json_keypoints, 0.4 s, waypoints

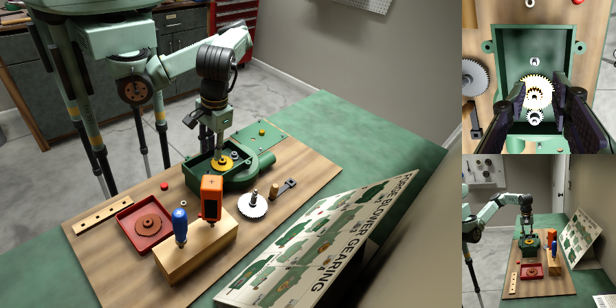R 593 31 146, 0 0 -100, -100 0 0, 32. Camera 994 -318 623, -51 53 -68, 67 74 8
{"arm": {"points": [593.0, 30.8, 265.6, 619.0, 31.4, 145.6, 566.9, 31.2, 145.7]}}

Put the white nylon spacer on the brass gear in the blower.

{"arm": {"points": [591.2, -48.8, 281.4, 617.0, -48.3, 161.4, 565.0, -48.5, 161.4]}}
